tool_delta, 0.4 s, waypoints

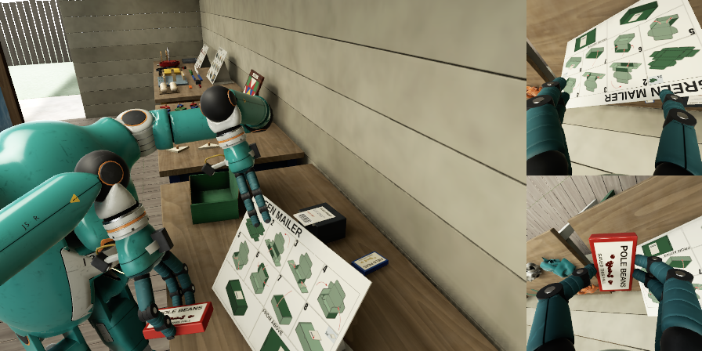R -148 433 441, 36 91 -19, 10 17 98, 49, tips 0 -33 145, 12 34 146, -12 33 146. L -22 412 728, 33 93 -16, -4 19 98, 126, tips 0 75 145, 12 -74 146, -12 -74 147. Base. Camera 1500, -1 42 91, 100 3 0

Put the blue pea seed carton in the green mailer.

R500499500500500500485t500519495i500485497m500484497 L500499500t500500500i500500500m500500500 B500520463
